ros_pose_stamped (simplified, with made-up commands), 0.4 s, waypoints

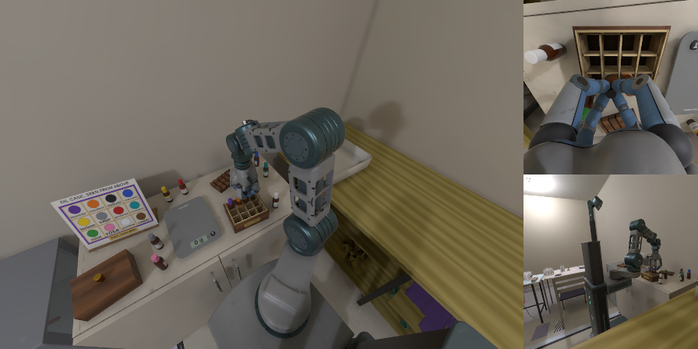R 441 -126 104, 0 0 -100, 81 58 0, 12, tips 0 -15 156, 16 0 157, 0 16 157, -15 0 157. Base. Camera 5 114 711, 56 -42 -71, -60 -80 0
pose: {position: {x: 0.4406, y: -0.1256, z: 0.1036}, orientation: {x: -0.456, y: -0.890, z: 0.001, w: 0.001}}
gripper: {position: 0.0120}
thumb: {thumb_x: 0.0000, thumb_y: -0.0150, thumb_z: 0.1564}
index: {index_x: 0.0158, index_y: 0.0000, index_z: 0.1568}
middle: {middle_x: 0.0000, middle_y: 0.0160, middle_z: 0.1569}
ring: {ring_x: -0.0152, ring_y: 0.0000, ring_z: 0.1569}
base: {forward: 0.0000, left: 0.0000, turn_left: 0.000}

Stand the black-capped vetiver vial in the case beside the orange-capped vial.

pose: {position: {x: 0.4404, y: -0.1259, z: 0.1005}, orientation: {x: -0.456, y: -0.890, z: 0.000, w: 0.000}}
gripper: {position: 0.0218}
thumb: {thumb_x: 0.0000, thumb_y: -0.0201, thumb_z: 0.1566}
index: {index_x: 0.0208, index_y: 0.0000, index_z: 0.1571}
middle: {middle_x: 0.0000, middle_y: 0.0211, middle_z: 0.1572}
ring: {ring_x: -0.0204, ring_y: 0.0000, ring_z: 0.1572}
base: {forward: 0.0001, left: 0.0000, turn_left: 0.000}
